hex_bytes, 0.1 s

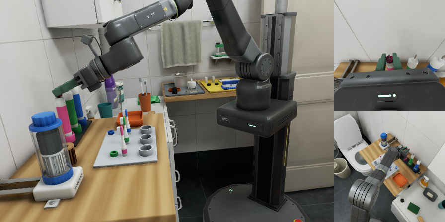R -322 145 687, -92 38 -14, -15 0 99, 19. Camera 313, -2 32 95, 100 7 0

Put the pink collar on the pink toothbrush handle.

7F57FD807800800800FFF
